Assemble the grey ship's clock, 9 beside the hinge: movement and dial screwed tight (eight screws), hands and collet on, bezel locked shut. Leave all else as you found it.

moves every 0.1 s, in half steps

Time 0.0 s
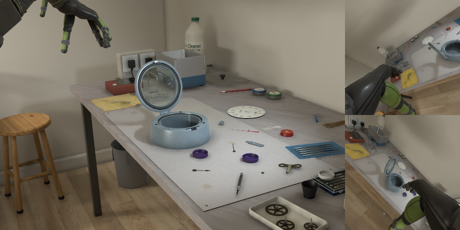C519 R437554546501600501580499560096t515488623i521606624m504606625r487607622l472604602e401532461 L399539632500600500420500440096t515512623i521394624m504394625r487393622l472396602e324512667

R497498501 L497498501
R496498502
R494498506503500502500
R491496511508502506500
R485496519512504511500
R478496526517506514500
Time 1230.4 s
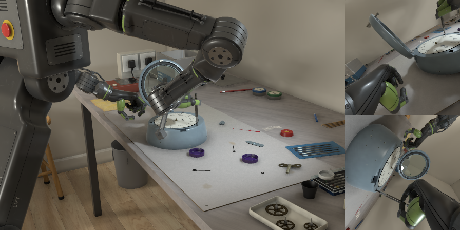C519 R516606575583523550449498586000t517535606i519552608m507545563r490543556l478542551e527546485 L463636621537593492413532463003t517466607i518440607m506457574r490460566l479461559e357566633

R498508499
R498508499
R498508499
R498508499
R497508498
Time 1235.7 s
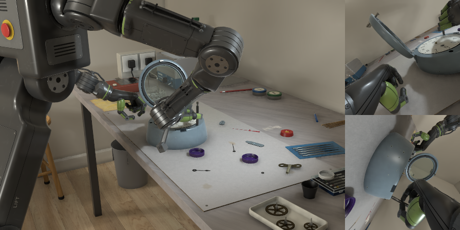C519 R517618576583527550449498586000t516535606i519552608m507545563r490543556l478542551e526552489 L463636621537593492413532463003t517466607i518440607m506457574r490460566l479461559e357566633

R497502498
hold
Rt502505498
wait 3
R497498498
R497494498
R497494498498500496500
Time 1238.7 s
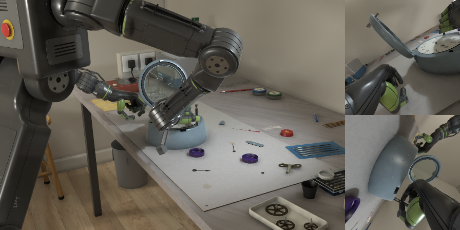C519 R517620575583526549449501586000t517535606i519552608m507545563r490543556l478542551e526552491 L463636621537593492413532463003t517466607i518440607m506457574r490460566l479461559e357566633

R498504499
R497506501
R497506501
hold
hold
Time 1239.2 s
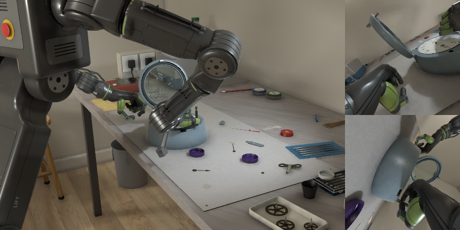C519 R517622576583526549449501586000t517535606i519552608m507545563r490543556l478542551e525554491 L463636621537593492413532463003t517466607i518440607m506457574r490460566l479461559e357566633

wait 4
Rt501503499i501497498
Rt501500500i500499500
Rt500498500i500502500
Rt500495501i500504500
Rt499490501i498513500m500499503r500499502l500499501
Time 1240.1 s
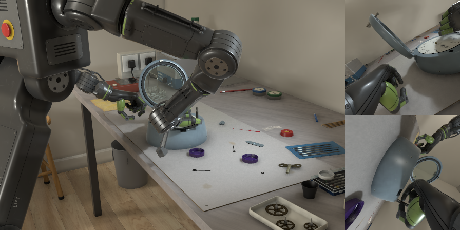C519 R517622576583526549449501586004t517532607i519555608m507545563r490543556l478542551e526553491 L463636621537593492413532463003t517466607i518440607m506457574r490460566l479461559e357566633

Rt500494500m500499506r500497503l501498505
Rt500499499i499507500m500500506r500498506l500499503
Rm500500506r500499504l501498503
Rm500500506l501498503
Rr500500502
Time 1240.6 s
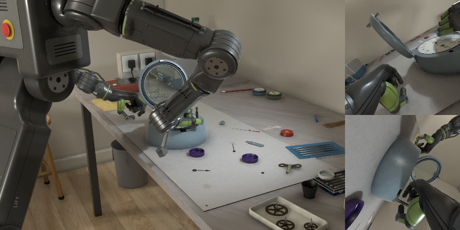C519 R517622576583526549449501586011t517529606i518565608m507543573r490540562l479539556e526553491 L463636621537593492413532463003t517466607i518440607m506457574r490460566l479461559e357566633

Rr500500502l500500502
Rr500500502l500500502
Rr500500502
Rr500500502
Rr500500502l500501501
R497490498
R491478496502500501500
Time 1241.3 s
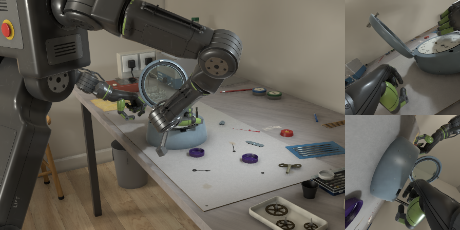C519 R516621575583526549449501586011t517529606i518565608m507544574r490540566l479539559e526553491 L463636621537593492413532463003t517466607i518440607m506457574r490460566l479461559e357566633

R484466492502502504500
R477458487498508506500
R477458487495514511500
R486464493492522519500
R494472498491526525500
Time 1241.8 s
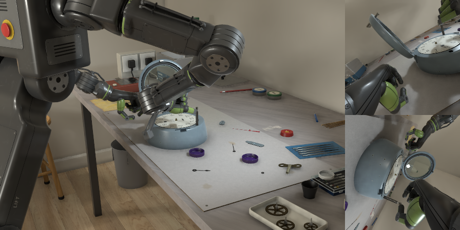C519 R512611573585538537460499592011t517529606i518565608m507544574r490540566l479539560e526550488 L463636621537593492413532463003t517466607i518440607m506457574r490460566l479461559e357566633

R497478501491526525500e508488517
R499480502492524526500
R502484501494522530500
R503488502495520533500
R503490502497518534500
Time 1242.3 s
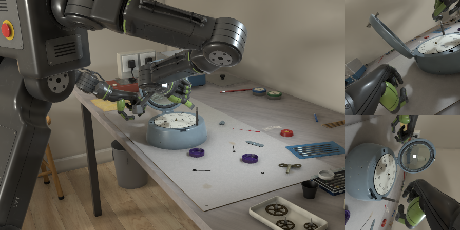C519 R512609573576563517481497598011t517529606i518565608m507544574r490540566l479539560e528546490 L463636621537593492413532463003t517466607i518440607m506457574r490460566l479461559e357566633

R503492502498516535500
R506492502498514535500
R508492503498514535500
R508494503498516535500
R506496502498516535500
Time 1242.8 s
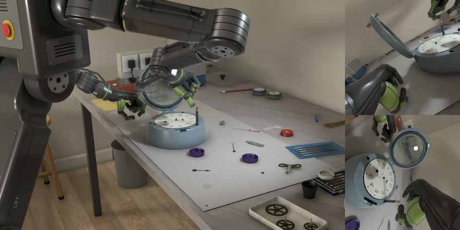C519 R513608573553585506497495600011t517529606i518565608m507544574r490540566l479539560e529541486 L463636621537593492413532463003t517466607i518440607m506457574r490460566l479461559e357566633

R508494503501514534500
R509494501501514534500
R507496500498514535500
R509496501498514535500e501480491
R508496503501514534500e501480496
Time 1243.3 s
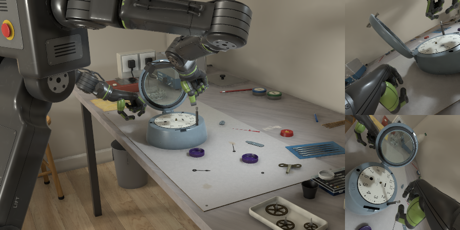C519 R515608574522597501511496599011t517529606i518565608m507544574r490540566l479539560e529536482 L463636621537593492413532463003t517466607i518440607m506457574r490460566l479461559e357566633

R508498503500514536500
R509498501498514535500
R506496502499512526500
hold
hold
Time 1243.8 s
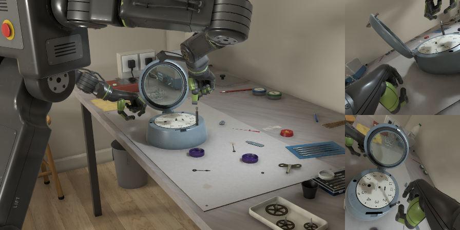C519 R516608574500600500521500598011t517529606i518565608m507544574r490540566l479539560e529533481 L463636621537593492412532463003t517466607i518440607m506457574r490460566l479461559e357566633

R497498498500500500500
hold
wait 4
R501516506500488500500t500502499i500498499
R503536509500478500500t501507498i501493497m500500498r500500498l500500498
R500542507500480500500t500503499i500497499m499500500r500500499l501500500
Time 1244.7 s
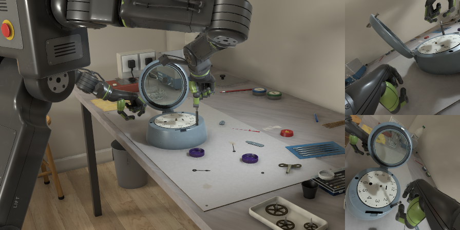C519 R516612575500600500513500599007t518531605i518562607m507544573r490540566l479539559e529534483 L463636621537593492413532463003t517466607i518440607m506457574r490460566l479461559e357566633

R497538501500486500500t501507498i501494498m500500498r500500498l500500498
R497536498500488500500t500498501i500502501m500500502r500500501l500500501
R497536498500490500500t500497502
R497530498500492500500t499495502i499504502
R497526498t499498501
